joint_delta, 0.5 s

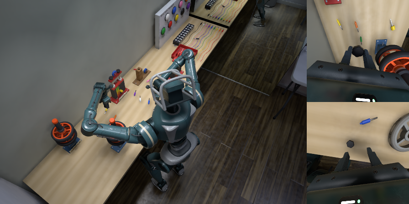R joints 114 40 -125 133 -91 62 49, 322 -143 117, 4 2 -100, 63 -77 1, 54. L joints 121 47 -113 101 109 -86 137, 462 232 260, 2 0 -100, -100 2 -2, 33. Torso joints 371. Base. Camera -439 556 1521, 44 -38 -81, -67 -74 -1

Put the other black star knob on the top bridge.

R447416509481473489623500 L541408529457566466609467 B500500500
